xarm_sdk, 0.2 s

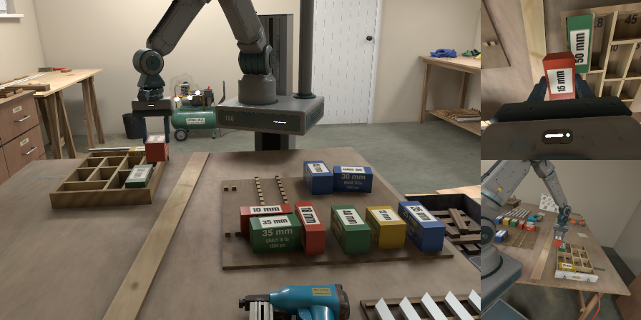R 548 -125 153, 0 0 -100, 45 -89 0, 54. Base. Camera 1479 576 485, -86 -39 -34, -41 91 -3
arm.set_servo_cartesian([548.4, -125.3, 153.1, -179.9, 0.2, 26.9])
arm.set_gripper_position(420)
base.move(0.0, 0.0, 0.0)

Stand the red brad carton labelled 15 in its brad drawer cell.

arm.set_servo_cartesian([550.1, -181.9, 153.5, -180.1, 0.1, 26.8])
arm.set_gripper_position(341)
